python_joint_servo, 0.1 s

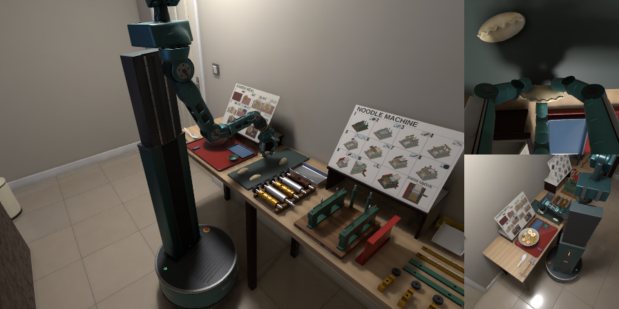R joints -70 15 83 -22 -63 -145, 267 413 55, 1 1 -100, -77 -63 -1, 33, tips 0 -25 152, 21 12 152, -22 12 152. Torso joints 787. Base. Camera 932 -772 836, -53 68 -50, 81 59 -5
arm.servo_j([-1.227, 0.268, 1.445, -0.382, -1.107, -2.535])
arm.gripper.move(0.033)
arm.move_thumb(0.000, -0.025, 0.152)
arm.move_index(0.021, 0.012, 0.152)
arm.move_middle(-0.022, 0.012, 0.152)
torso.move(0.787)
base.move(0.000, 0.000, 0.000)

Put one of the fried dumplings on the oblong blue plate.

arm.servo_j([-1.323, 0.182, 1.573, -0.406, -1.181, -2.496])
arm.gripper.move(0.018)
arm.move_thumb(0.000, -0.024, 0.151)
arm.move_index(0.018, 0.010, 0.151)
arm.move_middle(-0.017, 0.010, 0.151)
